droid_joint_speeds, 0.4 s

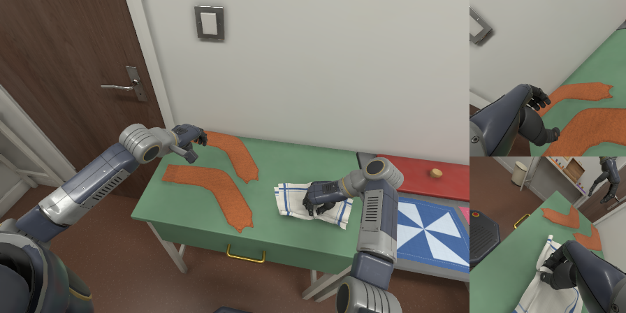R joints 7 30 5 71 35 -106 -93, 484 -172 818, 0 0 -100, 0 100 0, 0, tips 14 37 125, 21 53 126, 4 51 126, -13 47 122, -27 49 110. L joints 67 56 -84 104 42 -53 20, 554 224 952, 25 -7 -97, -93 25 -26, 52, tips 15 -13 124, 21 -80 125, 4 -80 125, -12 -81 122, -28 -83 109. Torso joints 596. Base. Camera 111 16 1455, 65 13 -75, 19 -98 0

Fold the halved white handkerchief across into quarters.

[-0.01, 0.06, 0.01, 0.13, 0.03, -0.15, 0.12, 1.00, 0.005, 0.052, -0.022, -0.004, -0.026, -0.010, 0.001, -0.011, -0.008, 0.000, 0.000, 0.000, 0.000, 0.000, 0.000, 0.00, 0.00, 0.00, 0.00, 0.00, 0.00, 0.00, 0.46, 0.000, 0.000, 0.000, 0.000, 0.000, 0.000, 0.000, 0.000, 0.000, 0.000, 0.000, 0.000, 0.000, 0.000, 0.000, 0.000, 0.000, 0.000, 0.000]
